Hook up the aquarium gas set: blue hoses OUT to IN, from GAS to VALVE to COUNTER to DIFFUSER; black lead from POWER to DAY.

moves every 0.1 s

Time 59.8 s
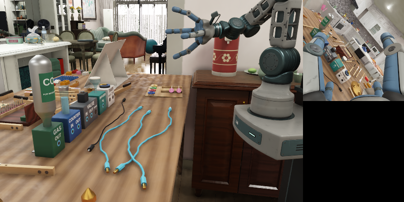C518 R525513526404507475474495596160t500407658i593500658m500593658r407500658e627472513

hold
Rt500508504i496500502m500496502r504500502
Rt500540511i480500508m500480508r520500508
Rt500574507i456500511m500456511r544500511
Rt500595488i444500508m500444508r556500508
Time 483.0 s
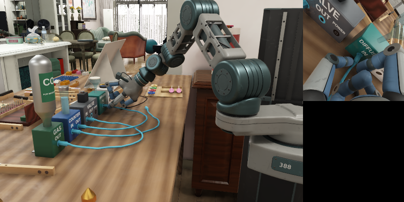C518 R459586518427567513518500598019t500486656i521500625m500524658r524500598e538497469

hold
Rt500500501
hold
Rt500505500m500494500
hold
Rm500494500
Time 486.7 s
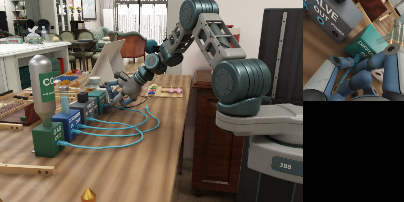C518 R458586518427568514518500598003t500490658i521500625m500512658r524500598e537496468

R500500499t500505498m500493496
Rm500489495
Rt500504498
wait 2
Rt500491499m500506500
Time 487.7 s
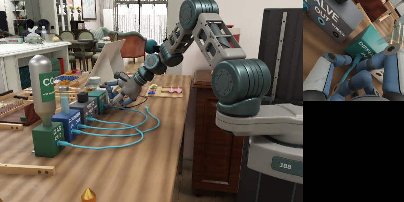C518 R458586518427567513518500598021t500480657i521500625m500520658r524500598e537496468

hold
hold
Rm500499499
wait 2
R501498500
R503497499
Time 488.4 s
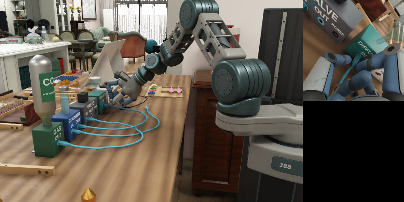C518 R458585518427567514519500598021t500480657i521500625m500520657r524500598e537496468

R508494499500502499500
R512491498500504499500
R518489497500507499500
R523489498500511499500
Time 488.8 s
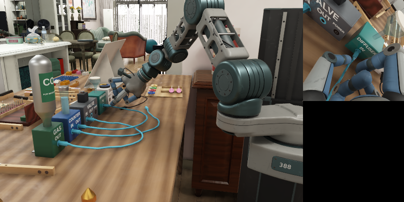C518 R464581518429568519526500597021t500480657i521500625m500520657r524500598e540492464

R524490498499515499500
R524492499499517498500
R522495500499518498500
R520497500500519498500
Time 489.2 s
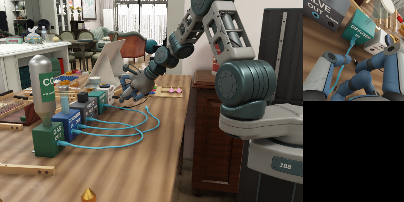C518 R474579518437570535549501587021t500480657i521500625m500520657r524500598e544486453

R518499499500520498500
R516500500500520499500
R516501501499519499500
R516501501499519499500
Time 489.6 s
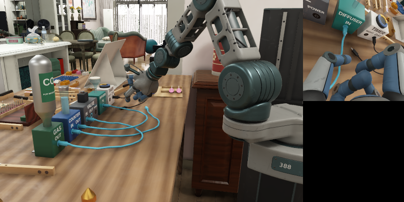C518 R482579518450571550571501570021t500480657i521500625m500520657r524500598e544483443

R515502500500519499500
R515502500500520499500
R515502501500520499500
R515502501500519499500
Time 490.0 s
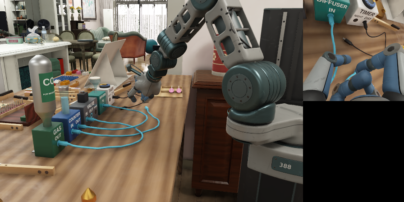C518 R489579519466571561588501548021t500480657i521500625m500520657r524500598e541483437

R516504502500519499500
R516506502500518499500
R514506502500515499500
R511505501500512499500
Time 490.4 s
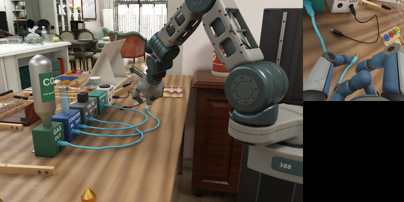C518 R495582520482572567597500526021t500480657i521500625m500520657r524500598e538485435

R507503501500508500500
R503502501501504500500
R501501500
R501500500500501500500
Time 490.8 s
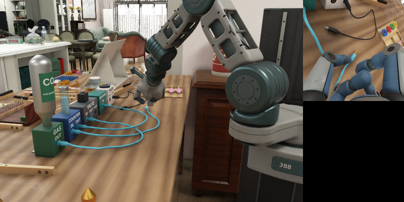C518 R497582520486571569598500520021t500480657i521500625m500520657r524500598e536486435

hold
R500500500
hold
hold
R500501502
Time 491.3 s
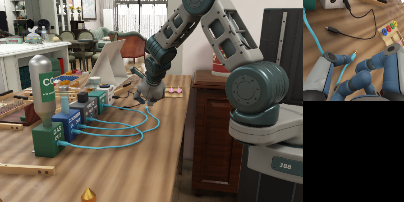C518 R497582520486571569598500520021t500480657i521500625m500520657r524500598e536486435

R500503504500499499500
R499507508500498499500
R499510511500498500500
R499512513500498500500
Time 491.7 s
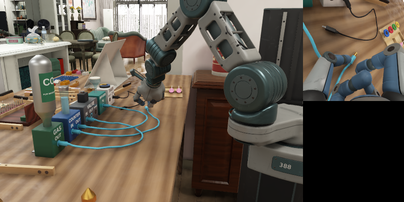C518 R497586524485572568598499522021t500480657i521500625m500520657r524500598e535487438

R499512511
R499512508500499500500
R499510505
R499508503
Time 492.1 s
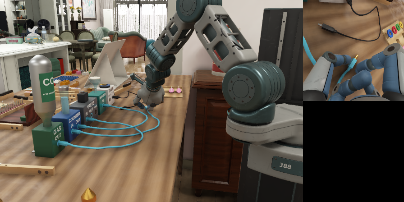C518 R496590527484572568597499523021t500480657i521500625m500520657r524500598e533490443

R500505502
hold
R500501500
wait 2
R500500500
Rt500501500
Rt500505500m500494500
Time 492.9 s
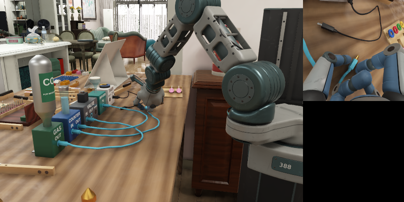C518 R496591528484572568597499523021t500480657i521500625m500520657r524500598e532491444

Rt500509501
Rt500508501
Rt500509500
Rt500508498m500497500
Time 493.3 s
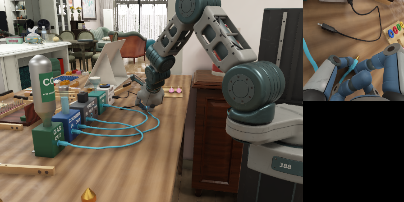C518 R496591528484571568597500523009t500488659i521500625m500516658r524500598e532491444

R501501500500500500500t500505497m500495499
Rt500499497m500492498
Rt500491499m500489496
Rt500492499m500488494
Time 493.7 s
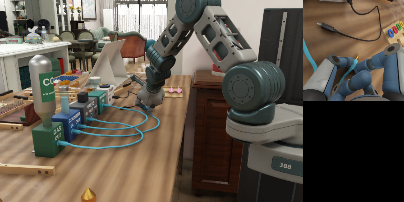C518 R496591528484571568597500523009t500486658i521500625m500513658r524500598e533491444

Rt500493498
Rt500499498m500496497
Rt500506499m500502499
hold
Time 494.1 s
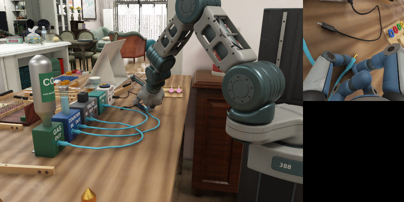C518 R496591528484572568597500523009t500481656i521500625m500508655r524500598e532491444

hold
R502500500500501500500
R505500500500502500500
R511500500500505500500
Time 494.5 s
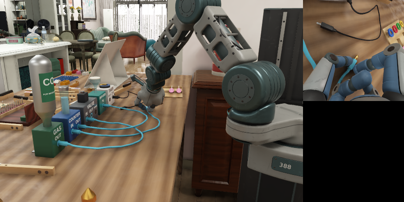C518 R497591528485571568598500522008t500484657i521500625m500512655r524500598e533491444

R517500499500509500500
R524500499500513500500
R529500498500516500500
R532499496500516500500
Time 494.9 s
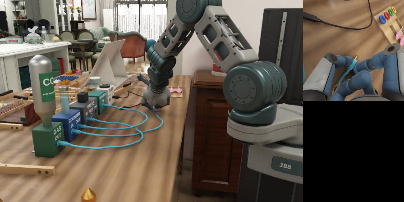C518 R506591527496571570600500505008t500485657i521500625m500512655r524500598e533491442

R532499494500516500500
R531500492501515500500
R530500489501514499500m500503503
R528500487500513499500t500502500m500502502
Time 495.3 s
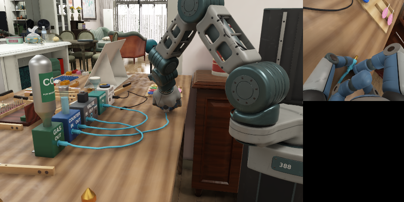C518 R520591524511571570599501484008t500485656i521500625m500512656r524500598e534491440

R525500487500512499500m500501502
R523500488500510500500t500503500m500501502
R520500488500508500500t500504500
R516500489500506500500m500500501
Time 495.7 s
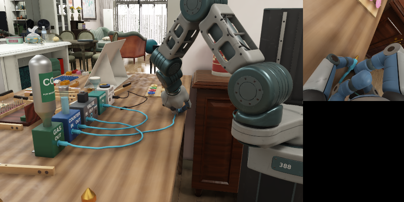C518 R530591519521571567595501469008t500488657i521500625m500515659r524500598e535490437

R512500491500504499500t500503500m500498499
R508501494499503499500m500496497
R504501497m500498498
R502501499500501500500m500498498
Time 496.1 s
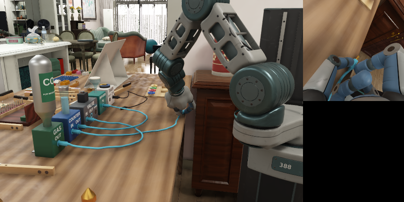C518 R534591516524571566594500465007t500489658i521500625m500515658r524500598e536489436

hold
hold
hold
Rt500492500m500503500
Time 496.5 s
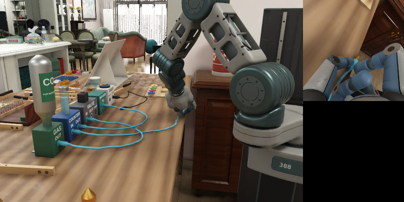C518 R534591516525571566594500465007t500489658i521500625m500515658r524500598e536489436

Rt500492499m500505500
Rt500492498m500506500
R499499501t500496500m500502500
Rt500500501m500499500
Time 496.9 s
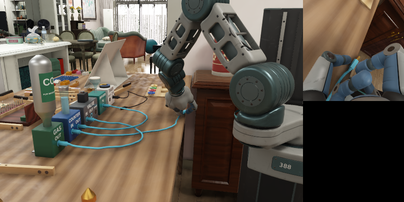C518 R534591516525571566594500465021t500479657i521500625m500519658r524500598e536489436

Rt500502501
hold
hold
hold
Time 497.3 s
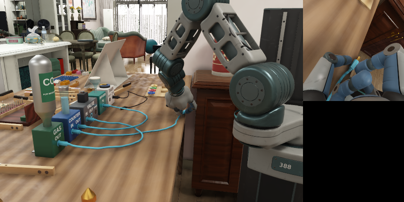C518 R534591516525571566594500465017t500482657i521500625m500518658r524500598e536489436

hold
hold
R500501500500501501500
R501501499501502503500
R502501499503504507500
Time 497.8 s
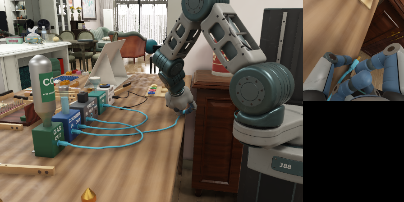C518 R534591516524571566593502463017t500482657i521500625m500518658r524500598e536489436

R502501499505506511500
R503502499506507513500
R503503498506505514500
R503502498507503514500
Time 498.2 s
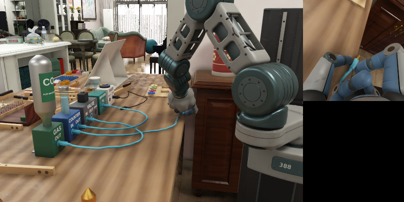C518 R535592515517570570588521457017t500482657i521500625m500518658r524500598e539489435

R503502498507501513500
R502502499505500510500
R502501500503500506500
R501500500
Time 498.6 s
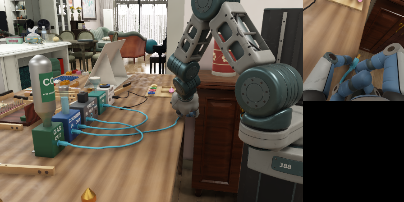C518 R536593515508566574583537458017t500482657i521500625m500518658r524500598e542489434

hold
hold
hold
Rt500507500m500494500
hold
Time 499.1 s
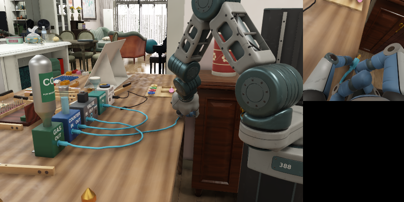C518 R536593515508566575583537458012t500485658i521500625m500516658r524500598e542489434

Rt500505500
Rt500505499m500493499
Rt500507498m500491498
Rt500509497m500490497
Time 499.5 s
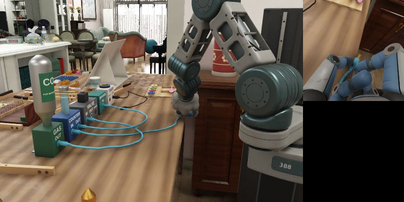C518 R536592515508566575583537458009t500487659i521500625m500515660r524500598e542488434

Rt500511496m500487494
Rt500512494m500488494
Rt500512493
hold
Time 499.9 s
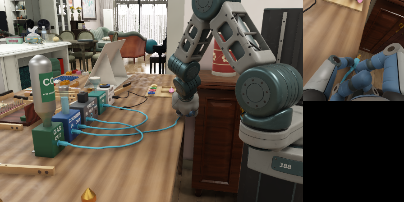C518 R535592515508566575583538458008t500489658i521500625m500516660r524500598e542488434

hold
R501500500
R500498500499500499500
R496494500498499497500
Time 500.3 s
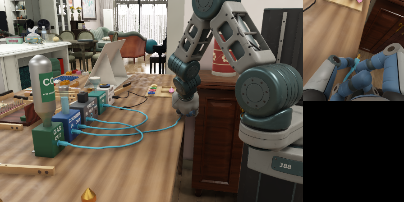C518 R535592515509567574583536458008t500490657i521500625m500517661r524500598e542488434

R490490501497497494500
R485487501496495490500
R483486501495494488500
R486490501496495490500
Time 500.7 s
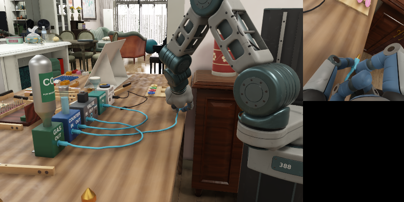C518 R529587515513569571590522462008t500490657i521500625m500517661r524500598e541486431

R491494501497498493500
R496497500499499497500
hold
hold
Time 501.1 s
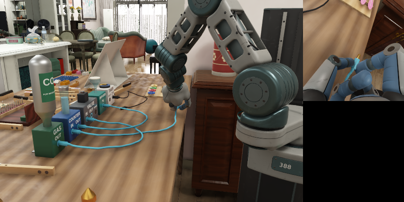C518 R528586515515570570592517464008t500490657i521500625m500517661r524500598e539486431

hold
hold
R500500500500499500500
R498499499500498499500
R496498498500495498500
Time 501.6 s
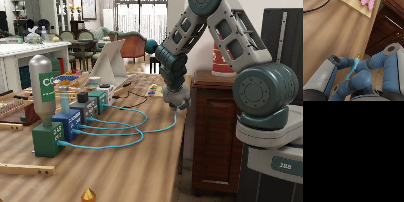C518 R528586515514570570592517465008t500490657i521500625m500517661r524500598e539486431

R493497496499491498500
R490496495499487497500
R488495495500484496500
R486495494500482496500
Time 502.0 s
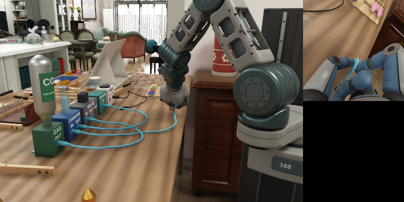C518 R523584513505570572597512481008t500490657i521500625m500517661r524500598e542484428

R486494494499481496500
R486494494499481496500
R486494494500482496500
R486494494500482496500
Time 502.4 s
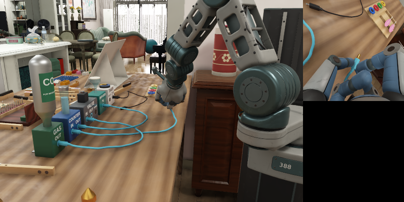C518 R517582511490570571599506508008t500490657i521500625m500517661r524500598e546481426

R485494493499481496500
R484495492499481497500
R482496491499481497500
R480497489500481498500
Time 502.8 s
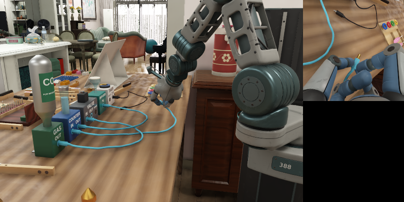C518 R510580507475571566594501535008t500490657i521500625m500517661r524500598e550479424

R478498487499481499500
R477499485499481500500
R476499485499481500500
R476498485499481500500
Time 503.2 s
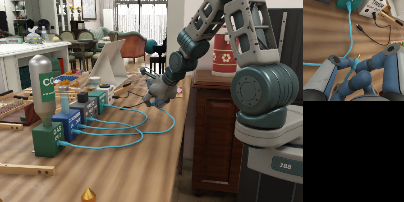C518 R500579501459572556581500559008t500490657i521500625m500517661r524500598e552478424

R476498486499481500500
R475499486499482500500
R473500486499482499500
R470502486499483499500
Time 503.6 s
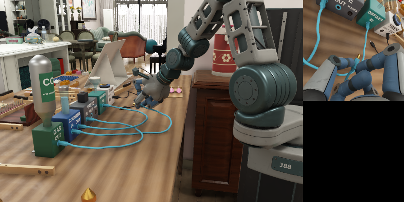C518 R489578494447573543562499578008t500490657i521500625m500517661r524500598e552478427

R468505486499485499500
R465506487499486499500
R464507488499488499500
R464508490498489499500
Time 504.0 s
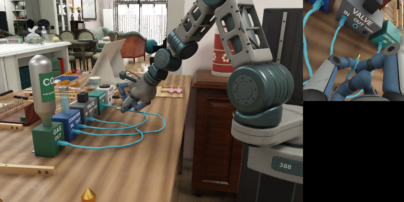C518 R474581489441575530545499589008t500490657i521500625m500517661r524500598e546481431

R466508491499490499500
R469507494499492499500
R473506497500494500500
R479506500500496500500
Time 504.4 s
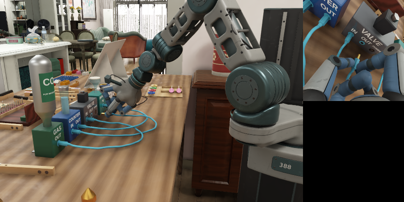C518 R461584486439576522534500594008t500490657i521500625m500518661r524500598e538485436

R485504501
R491502501500499500500
R495501500500499500500
hold
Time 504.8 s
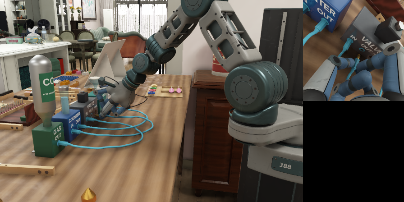C518 R456586486439576521532500595008t500490657i521500625m500518661r524500598e535487438

R500500500
hold
hold
hold
R499500500
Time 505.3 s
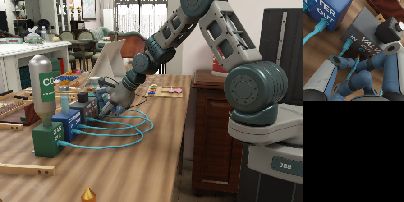C518 R456586486439576520531500595008t500490657i521500625m500518661r524500598e535487438

R498500500500501500500
R496501500500502500500
R495501500500502501500
R496500501500502501500
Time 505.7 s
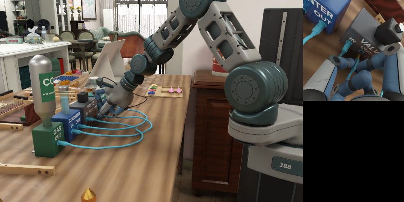C518 R454586486439576522534500594008t500490657i521500625m500518661r524500598e534488438

R497500501
R498500500500501500500
hold
hold
hold
